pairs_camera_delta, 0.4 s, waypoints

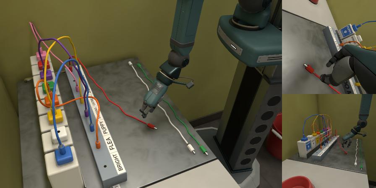R 28 71 944, -22 66 72, -63 47 -62, 15, tips 15 26 124, 15 68 125, 6 43 74. Base. Camera 726, 1 -77 -64

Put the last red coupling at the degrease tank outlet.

position x=+8 y=+36 z=+13 rotation rx=+2.1 ry=-3.1 rz=-2.5 grip=+1 thumb thumb_x=+0 thumb_y=-1 thumb_z=+0 index index_x=+0 index_y=+0 index_z=+0 middle middle_x=+0 middle_y=+0 middle_z=+0 | base forward=+0 left=+0 turn_left=+0.0
